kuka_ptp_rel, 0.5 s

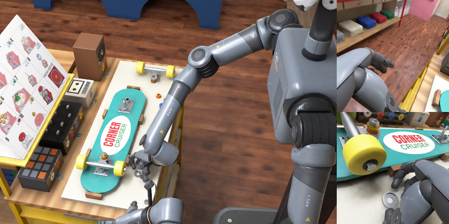R joints 64 10 -88 57 -144 76 -40, 562 25 19, 19 18 -96, 52 -85 -5, 23, tips 17 19 108, 26 74 109, 6 44 75, -13 40 66. L joints -3 36 4 97 -136 45 -124, 590 289 165, 38 -61 -69, -76 -63 14, 96, tips 17 13 122, 29 -106 123, 6 -107 125, -18 -107 121. Torso joints 778. Camera 410 936 1313, 3 -69 -72, -100 -6 1

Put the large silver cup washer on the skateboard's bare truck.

R: PTP_REL {A1 -0.36, A2 -0.69, A3 -0.13, A4 -1.28, A5 -0.21, A6 -0.64, A7 -0.16}
R: GRIP(23.3)
L: PTP_REL {A1 0.12, A2 -0.02, A3 -0.05, A4 -0.18, A5 0.02, A6 -0.01, A7 -0.05}
